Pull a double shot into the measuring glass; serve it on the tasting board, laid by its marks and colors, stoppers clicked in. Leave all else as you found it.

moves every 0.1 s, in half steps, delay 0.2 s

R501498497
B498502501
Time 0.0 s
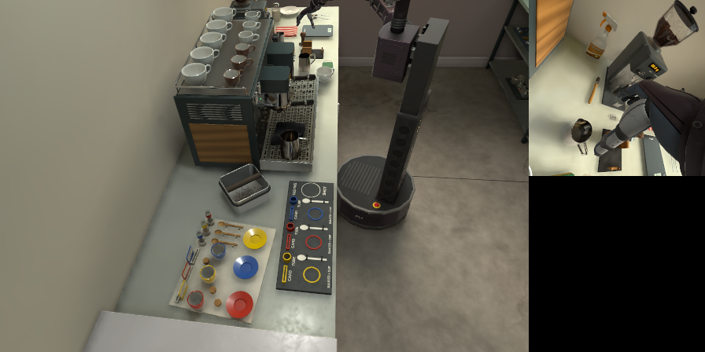C548 R535738748500600500414500550081t513490603i518589604m503590605r489590602l476588586e622698753

B493508503
B485515506
B478523509
B472530511
B466536513
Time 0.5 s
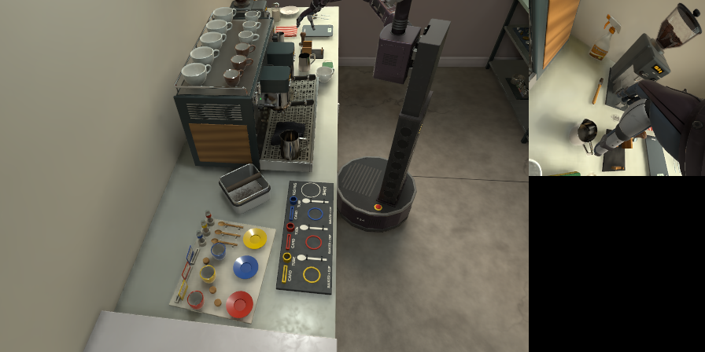C548 R535738739500600499413500549081t513490603i518589604m503590605r489590602l476588586e622698744

B461540515
B457543517
B454546519
B454547519
B454547518
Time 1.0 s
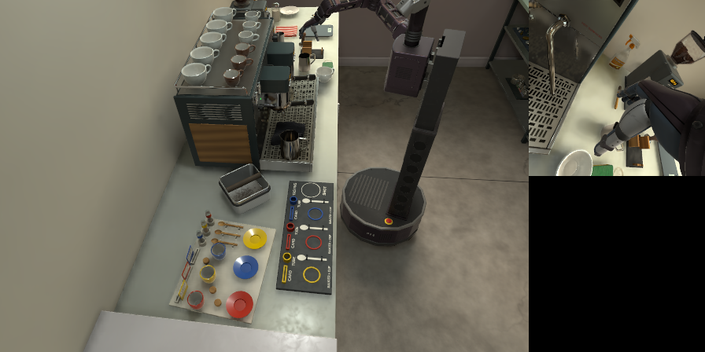C548 R538737702500600500410500543081t513490603i518589604m503590605r489590602l476588586e624698713

B454547518
B456544518
B460541516
B465536514
B470531512
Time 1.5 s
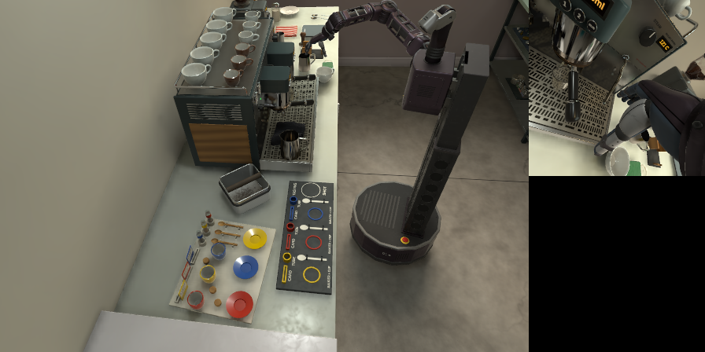C548 R543737661500600500407500537081t513490603i518589604m503590605r489590602l476588586e628698678

B477524510
B484517507
B491510504
hold
hold
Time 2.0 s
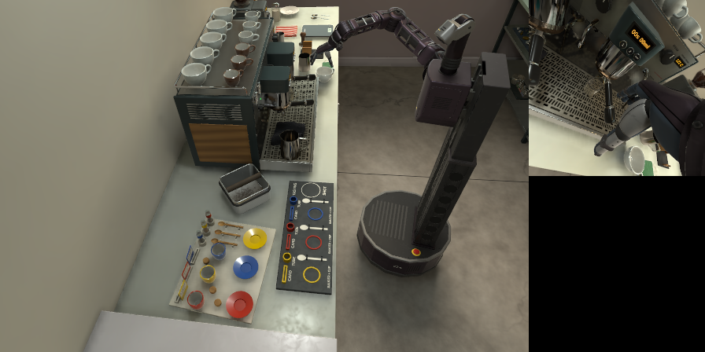C548 R547737641500600500406500534081t513490603i518589604m503590605r489590602l476588586e631698661

hold
hold
hold
R503496494500502509500
R504498495498504517500
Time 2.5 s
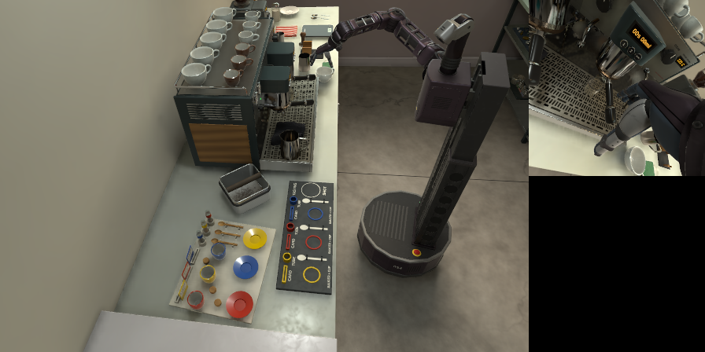C548 R546738642500600500406500534081t513490603i518589604m503590605r489590602l476588586e631698662

R504500495495504525500
R505498493494506531500
R504498491493506533500
R506498490494506535500
R504498491494508535500
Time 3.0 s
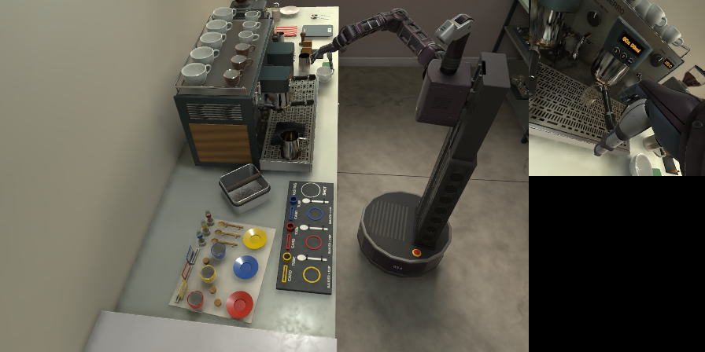C548 R546737641477597496410480539081t513490603i518589604m503590605r489590602l476588586e637702666

R504500491495508537500
R504500491495506537500
R504500491494506535500
R504500491494506535500
R504502491494508535500e511534508
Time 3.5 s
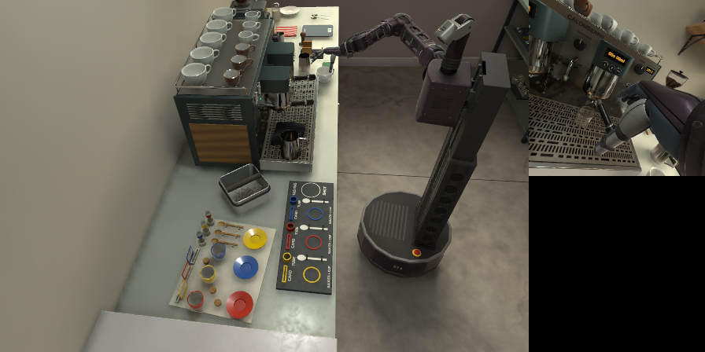C548 R546737639447584493423455546081t513490603i518589604m503590605r489590602l476588586e643711671

R502500492493508538500e507534505
R502500490493506538500
R502500490495506537500
R502502492494508535500
R502500490494506535500
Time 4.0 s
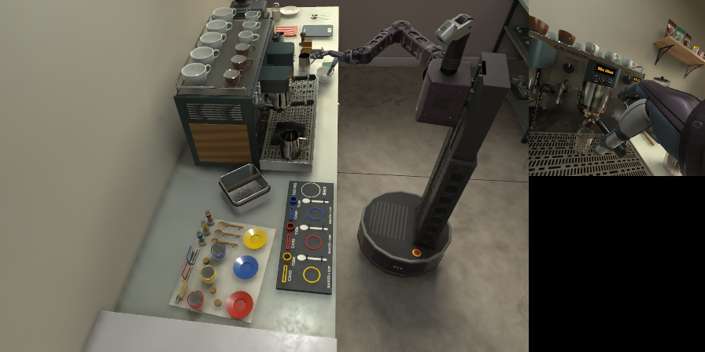C548 R546736637422562493445436554081t513490603i518589604m503590605r489590602l476588586e645721672

R502500490496506531500
R502500492496506527500
R502502492495504521500
R502500495498502513500
hold
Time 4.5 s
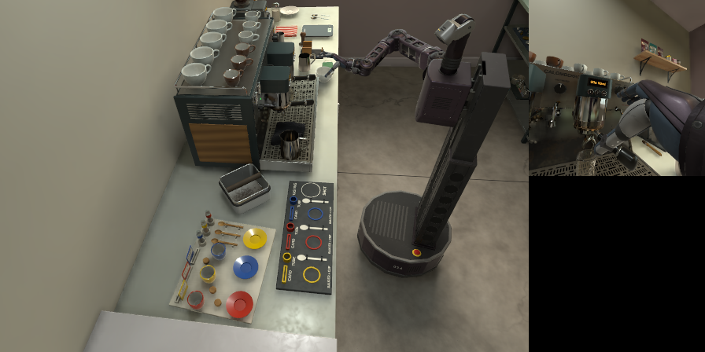C548 R546736636408539495466427560081t513490603i518589604m503590605r489590602l476588586e643730671

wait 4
R500498496
hold
hold
hold
Rt504502501i500502499
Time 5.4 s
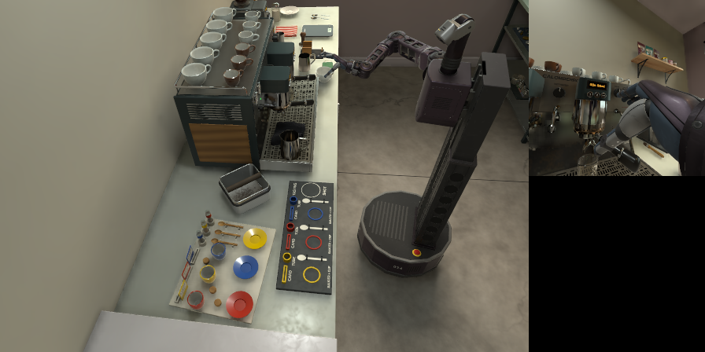C548 R546736635407537495468427560081t513490603i518589604m503590605r489590602l476588586e642731670

Rt528520501i501511495m500507499r500503499
Rt548546491i503519490m500517496r499510496l498503498
Rt545568474i504528480m500532486r497520490l495506496
Rt515576461m500530483r497523486l492511491
Rt489558466m500516490r497516489l492513488
Ri501506494m500507493r498513489l495508492
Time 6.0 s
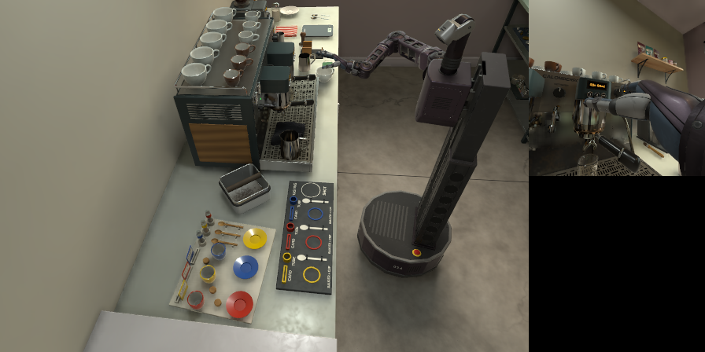C548 R546736635407537495468427560050t568554582i521613590m503619594r487609593l472593582e642731670

Rt487511495i501501499m501501498r499507494
Rt495499505i502498502m500484510r500496503l499500500
Rt493491511i502488510m501437514r503455518l502482511
Rt487485514i502483512m501412483r505418498l509445509
Rt481484510i501479513m501429455r505423463l514432481
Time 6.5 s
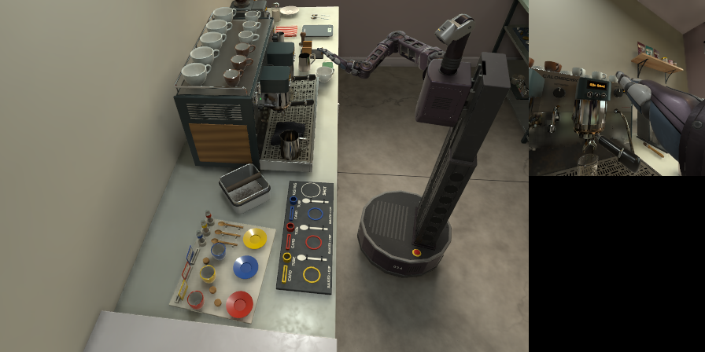C548 R546736635407537495468427560014t547583569i523614589m504604601r486608594l467598578e642731670

Rt485489505i501487507m501468453r502455451l511452462
Rt491495502i500492504r500489467l507483463
Rt497498500r501500489
Rt499498500m500501497r500501495
R484500495t500498501r500501496l500500498e486494496
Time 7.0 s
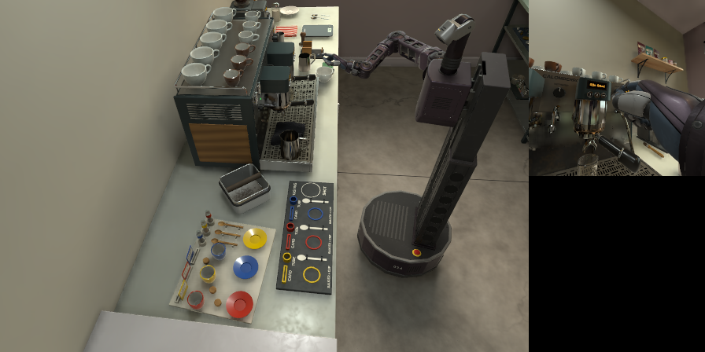C548 R546736635407537495468427560000t528568579i524593602m505533555r491531553l481531548e642731670

R458500493t500498501r500500497e467494488
R430500492e448498478
R412502492e437500470
R413500494
R428498497
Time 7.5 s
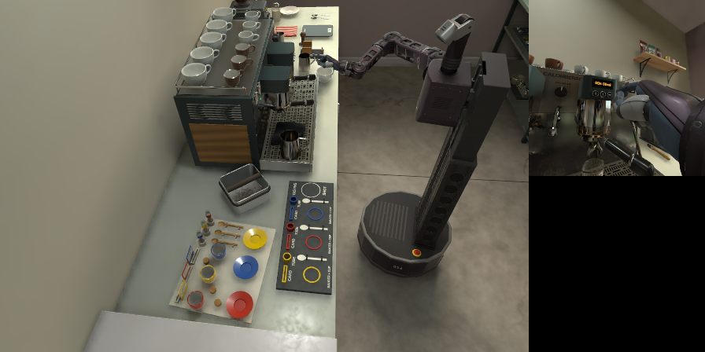C548 R533736634407537495468427560000t528566580i524593602m505534554r491531549l481531546e632730666

R455498501
R482498500
hold
hold
hold
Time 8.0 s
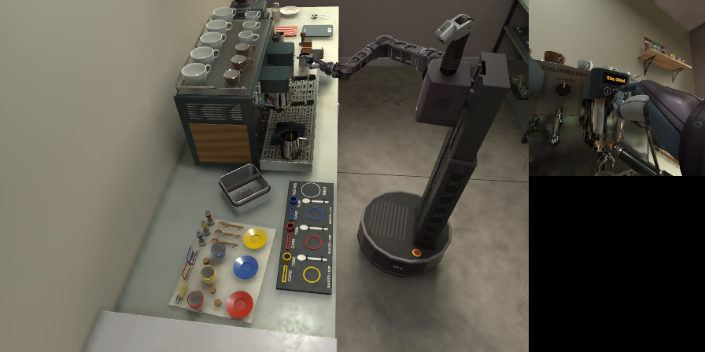C548 R523736635407537495468427560000t528565580i524593602m505534554r491531549l481531546e625731662

R498500496
R495500498
R493498499
R492498498
R490498498
R491498500
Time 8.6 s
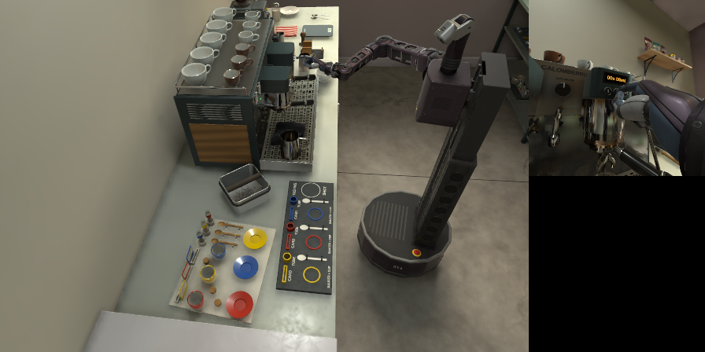C548 R521736635407537495468427560000t528565580i524593602m505534554r491531549l481531546e624731661

R493498499
R490500498
R487500498
R484500500
R497502499
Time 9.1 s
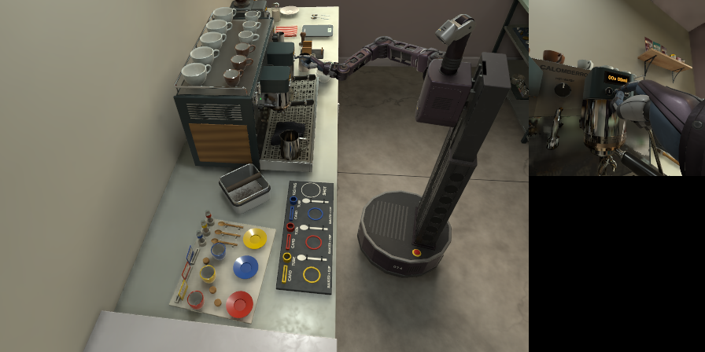C548 R520736635407536496468426560000t528565580i524591603m505534554r491531549l481531546e623731660

Ri501504498
hold
hold
hold
hold
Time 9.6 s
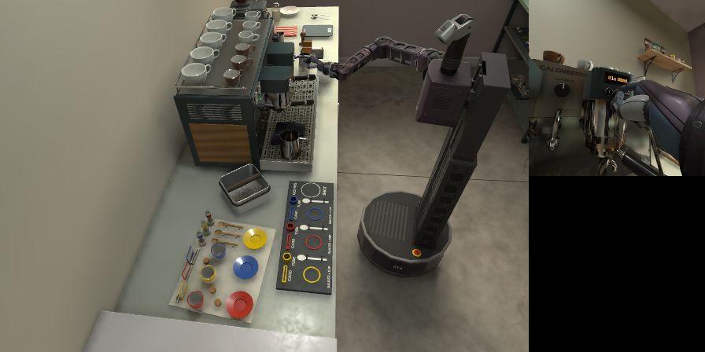C548 R520736635407536495468426560000t528565580i524592602m505534554r491531549l481531546e623732660

R520500494
R544500490
R572494487i500501500e545496528
R591486483i500499501e554490533
R597478482e558486533
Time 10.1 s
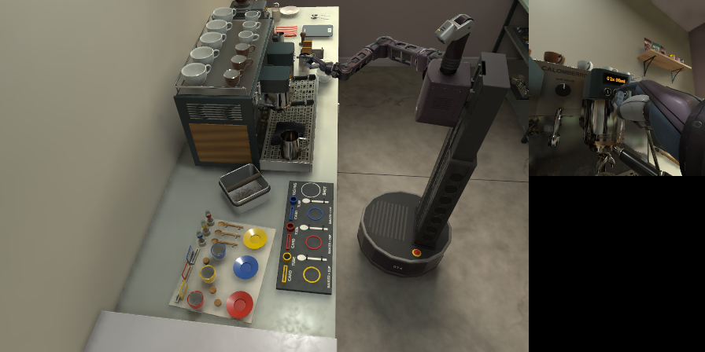C548 R525736634407537495468427560000t528565580i524593601m505534554r491531549l481531546e628731664

R594474484e555484527
R574476486
R555482489
R530490493
hold
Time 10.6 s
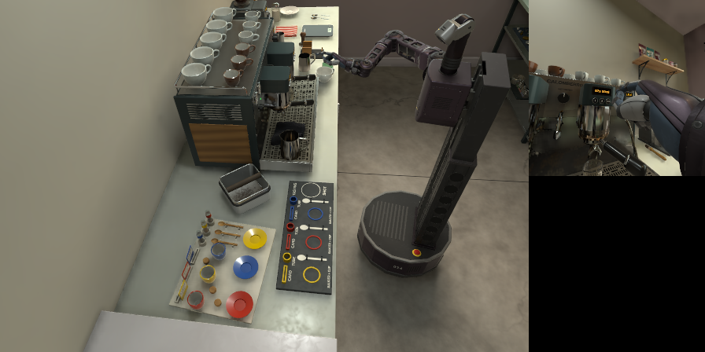C548 R548731631407537495468427560000t528565580i524592602m505534554r491531549l481531546e641728670

hold
hold
R504498498495498491500
R509494500492496484500
R514490501488496477500
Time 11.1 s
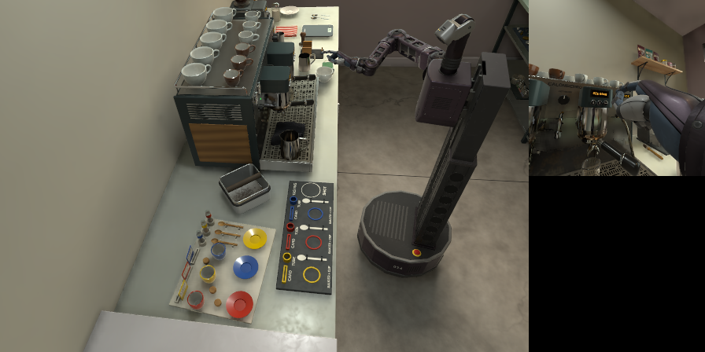C548 R550730631408538495467427560000t528565580i524592602m505534554r491531549l481531546e642728671

R517490502485496472500
R518492504481494469500
R518492504480494467500
R518490504480494467500e525462505
R518490504482494466500e522462502
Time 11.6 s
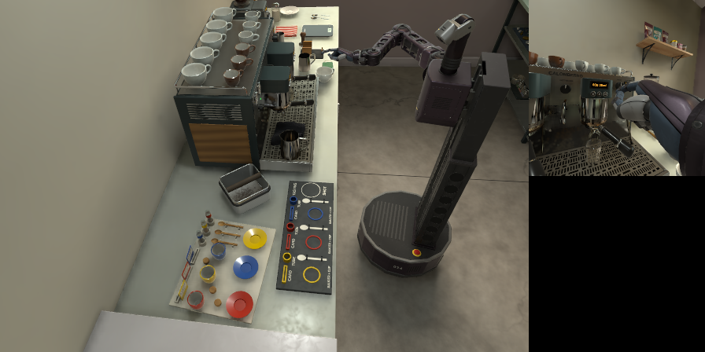C548 R554729632419557484449446567000t528565580i524592602m505534554r491531549l481531546e648720673

R518492504482494466500e522468502
R518494504481494469500e519476501
R518494504481494469500e512476498
R517492502480494467500
R515492503480494467500
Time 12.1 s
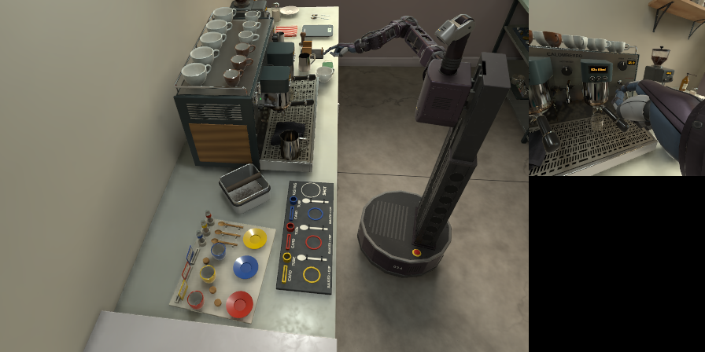C548 R560727633440574469434475571000t528565580i524592602m505534554r491531549l481531546e653712673

R515494503482494466500
R515494503483494468500
R515496503482494471500
R514496501485496476500
R511496499490496481500e498484496
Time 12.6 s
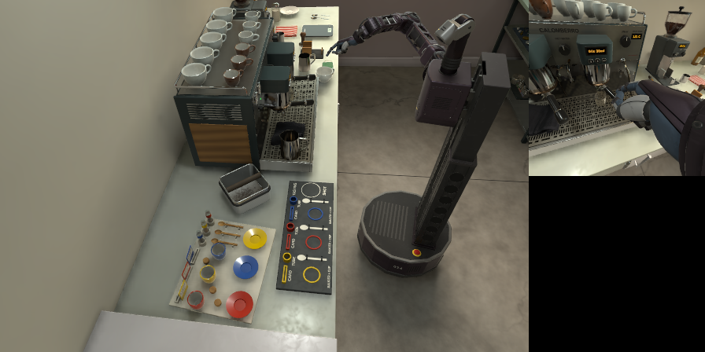C548 R565726634465581454427508568000t528565580i524592602m505534554r491531549l481531546e653708673

R506498499494498489500
hold
hold
hold
hold
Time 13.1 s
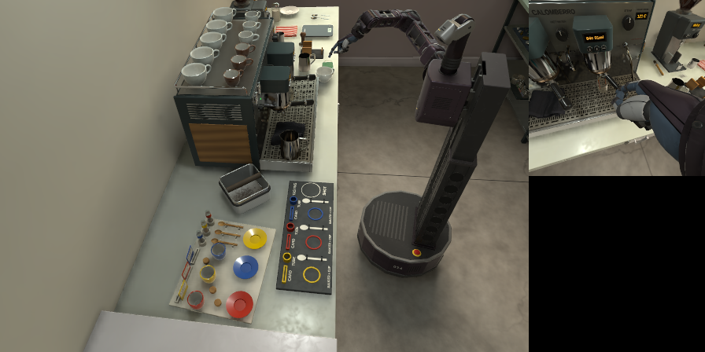C548 R567726635475581447428521566000t528565580i524592602m505534554r491531549l481531546e653706672

hold
B499504500
B498511501
B496519503
R499496489 B495526504
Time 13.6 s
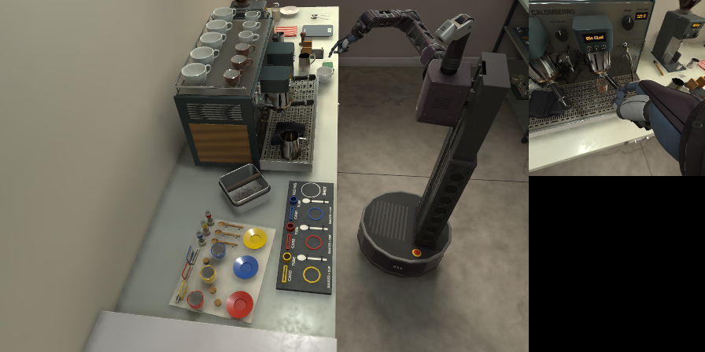C548 R567726634475581447428521566000t528565580i524592602m505534554r491531549l481531546e652706670

B494533505
B492540506
B491547506
B490552507
B489556508
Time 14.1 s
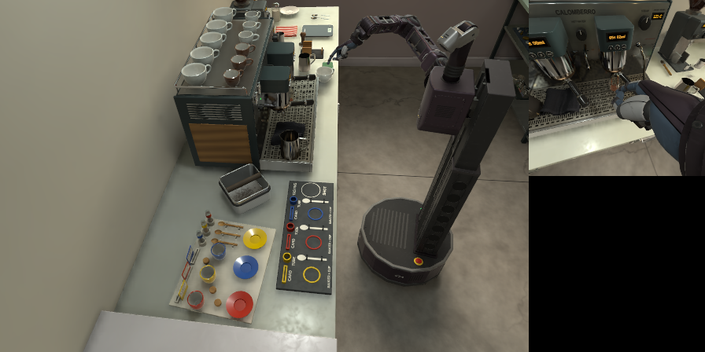C548 R562726615476581447427521565000t528565580i524592602m505534554r491531549l481531546e646706650

B487561509
B487564509
B487566509
B487568510
B486568510
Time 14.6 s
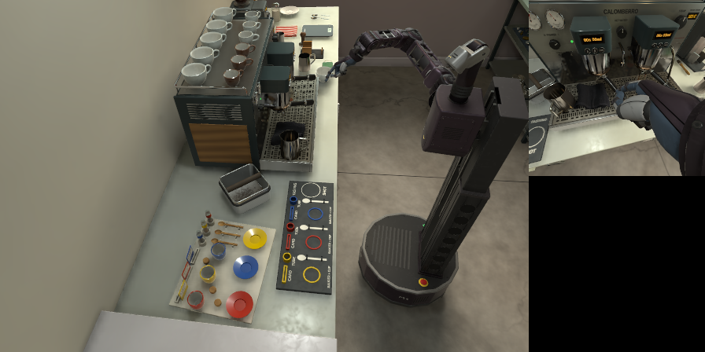C548 R556725577478581446424521562000t528565580i524592602m505534554r491531549l481531546e639706615

B486569510
B486569509
B487567509
B487564509
B488560509
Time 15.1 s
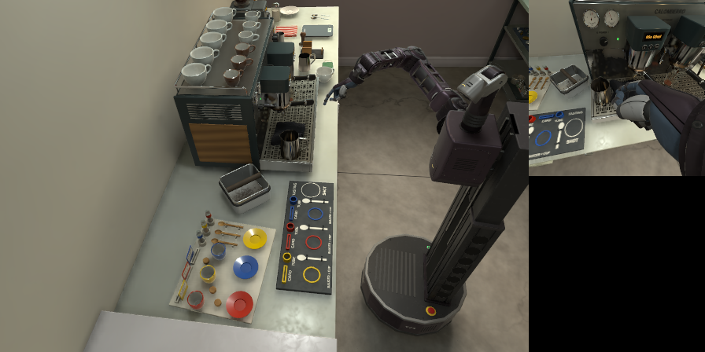C548 R550725535480581445422521559000t528565580i524592602m505534554r491531549l481531546e631706576

B489556508
B490552507
B491546506
B492540506
B493533505
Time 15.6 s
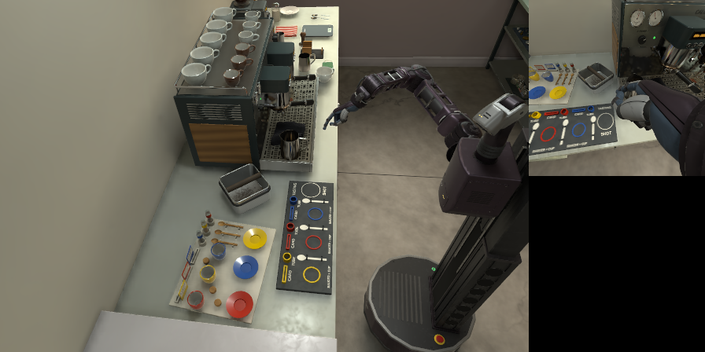C548 R546725500481581445420521557000t528565580i524592602m505534554r491531549l481531546e626707545

B495527504
B497519503
B498511502
hold
hold
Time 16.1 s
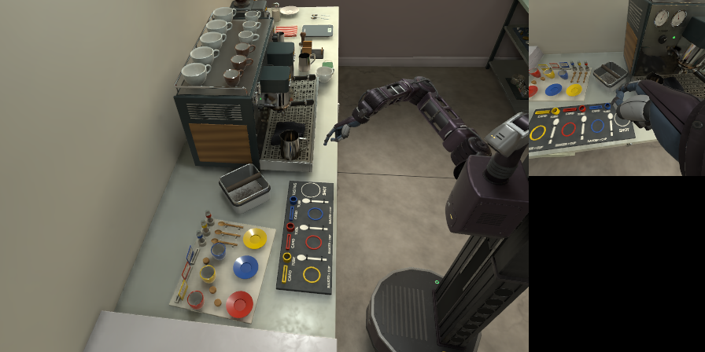C548 R544725482482581445420520556000t528565580i524592602m505534554r491531549l481531546e624707531

hold
hold
hold
hold
hold
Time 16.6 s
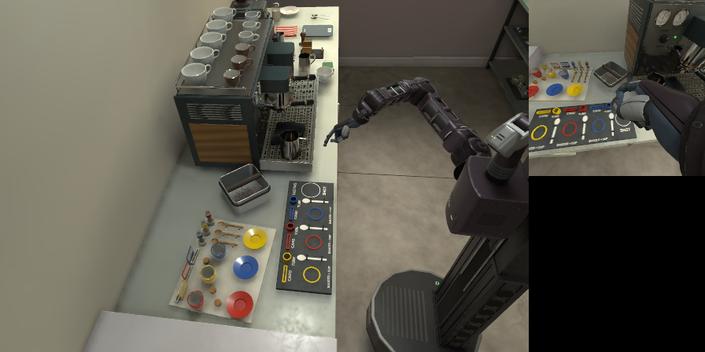C548 R544725482482581444420521556000t528565580i524592602m505534554r491531549l481531546e624706531

hold
hold
B506502506
B516507517
R494502497 B527512529
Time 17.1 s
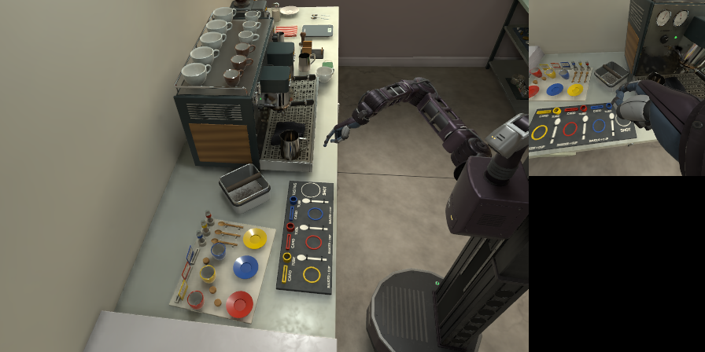C548 R544725482482581444419521556000t528565580i524592602m505534554r491531549l481531546e622706531

B537517539
B546521548
B551524554
B555526559
B557528562
